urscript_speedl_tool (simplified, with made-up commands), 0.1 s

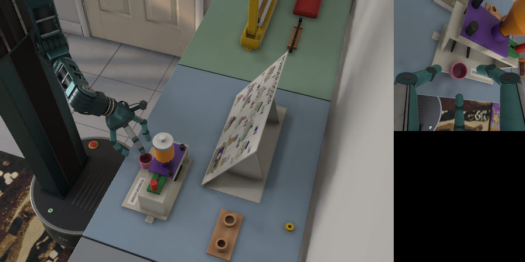R -188 1080 790, 46 80 -40, -53 -12 -84, 79, tips 0 -49 153, 41 24 152, -41 24 153. Base. Camera 1159, 0 78 62, 100 0 0

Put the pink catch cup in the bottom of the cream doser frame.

speedl(in_tool([-0.015, -0.006, -0.040, 0.16, 0.51, -0.38]), a=5)
rq_move(65)
set_thumb([0.000, -0.052, 0.001])
set_index([0.049, 0.025, 0.001])
set_middle([-0.049, 0.030, 0.001])
set_base([0.000, 0.000, 0.00])
